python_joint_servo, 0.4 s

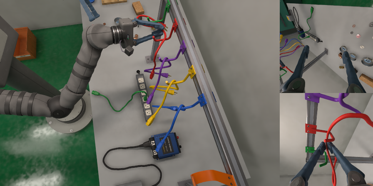R joints 63 7 -39 86 24 -68 -58, 806 -10 425, 96 24 -14, -4 -36 -93, 6. L joints 61 83 -60 126 -98 57 -148, 489 265 232, 44 -55 -71, 1 79 -61, 124. Camera 685 -451 910, 5 34 -94, 100 -6 3
right.servo_j([1.095, 0.128, -0.678, 1.496, 0.420, -1.182, -1.004])
right.gripper.move(0.006)
left.servo_j([1.056, 1.446, -1.044, 2.194, -1.715, 0.988, -2.580])
left.gripper.move(0.124)

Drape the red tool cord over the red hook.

right.servo_j([0.980, 0.163, -0.724, 1.469, 0.284, -1.015, -0.985])
right.gripper.move(0.000)
